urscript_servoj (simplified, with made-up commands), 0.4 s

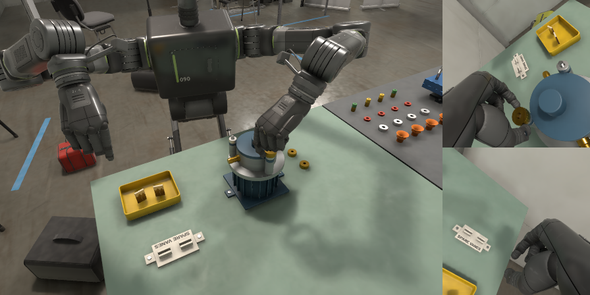R joints 118 50 -79 96 -95 82 -148, 564 -220 1049, 0 1 -100, 97 26 0, 7, tips 15 31 124, 15 63 125, 6 44 74, -10 40 66, -22 39 60. L joints 115 41 -90 84 117 -68 -28, 560 127 979, 0 0 -100, -34 94 0, 17, tips 17 -25 124, 16 -68 125, 7 -45 63, -10 -43 55, -22 -42 51. Torso joints 176. Base. Camera 1037 -50 1417, -76 10 -65, 17 98 -5
right: servoj([2.0679, 0.8738, -1.3870, 1.6693, -1.6536, 1.4232, -2.5792])
right: rq_move(236)
right: set_thumb([0.015, 0.031, 0.124])
right: set_index([0.015, 0.063, 0.125])
right: set_middle([0.006, 0.044, 0.074])
right: set_ring([-0.010, 0.040, 0.066])
right: set_little([-0.022, 0.039, 0.060])
left: servoj([2.0111, 0.7132, -1.5732, 1.4684, 2.0441, -1.1851, -0.4859])
left: rq_move(210)
left: set_thumb([0.017, -0.025, 0.124])
left: set_index([0.016, -0.068, 0.125])
left: set_middle([0.007, -0.045, 0.063])
left: set_ring([-0.010, -0.043, 0.055])
left: set_little([-0.022, -0.042, 0.051])
set_torso([0.176])
set_base([0.000, 0.000, 0.0000])

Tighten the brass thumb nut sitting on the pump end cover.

right: servoj([2.0716, 0.8712, -1.3858, 1.6649, -1.6526, 1.4261, -2.5813])
right: set_thumb([0.014, 0.031, 0.125])
right: set_middle([0.006, 0.043, 0.073])
right: set_little([-0.021, 0.039, 0.060])
left: servoj([2.2535, 0.7278, -1.8403, 1.7614, 1.5867, -1.0335, 0.6352])
left: rq_move(203)
left: set_thumb([0.016, -0.023, 0.124])
left: set_index([0.016, -0.070, 0.125])
left: set_middle([0.007, -0.044, 0.071])
left: set_ring([-0.010, -0.041, 0.061])
left: set_little([-0.021, -0.040, 0.056])
set_torso([0.175])
set_base([0.000, 0.000, 0.0004])
